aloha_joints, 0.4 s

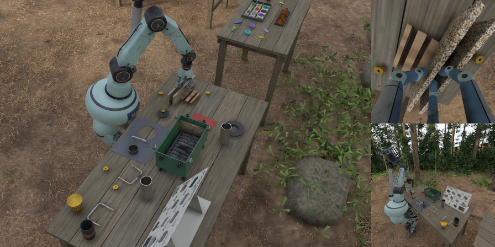R joints -44 18 124 -8 33 -123, 243 274 82, -7 1 -100, -99 11 7, 25, tips 0 -21 146, 17 10 147, -18 10 147. Torso joints 167. Base. Camera 952 -1382 1575, -27 65 -71, 90 42 5
[-0.762, 0.310, 2.166, -0.144, 0.574, -2.150, 0.17, 0.000, -0.021, 0.146, 0.017, 0.010, 0.147, -0.018, 0.010, 0.147, 0.167, 0.000, 0.000, 0.000]

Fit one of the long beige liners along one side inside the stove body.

[-0.762, 0.310, 2.166, -0.144, 0.574, -2.150, 0.08, 0.000, -0.016, 0.146, 0.010, 0.006, 0.147, -0.012, 0.007, 0.147, 0.167, 0.000, 0.000, 0.000]
